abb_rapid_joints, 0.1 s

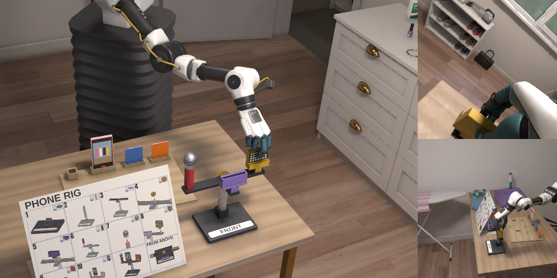R joints 50 19 49 -8 -66 31, 645 -481 238, 2 -2 -100, 75 -66 3, 10, tips 17 35 124, 24 61 125, 7 59 125, -10 43 56, -22 42 51. Torso joints 454. Base. Camera 952 -2007 1373, -24 78 -58, 94 33 5
MoveAbsJ [50.2,18.7,48.6,-7.5,-66.1,31.5], vmax, fine, tool0;
g_MoveTo 10.4;
Set_thumb [16.7,34.5,124.2];
Set_index [24.5,60.5,125.0];
Set_middle [7.2,59.2,125.4];
Set_ring [-9.9,42.9,55.6];
Set_little [-21.6,41.6,50.6];
Set_torso [453.6];
Set_base [0.0,0.0,0.0];

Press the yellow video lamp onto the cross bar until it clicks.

MoveAbsJ [50.4,18.7,48.1,-7.5,-65.5,31.4], vmax, fine, tool0;
g_MoveTo 11.5;
Set_thumb [16.7,32.4,124.2];
Set_index [25.1,62.5,125.0];
Set_middle [8.4,61.2,125.4];
Set_ring [-10.0,43.1,55.5];
Set_little [-21.2,41.6,50.5];
Set_base [0.0,0.1,0.0];
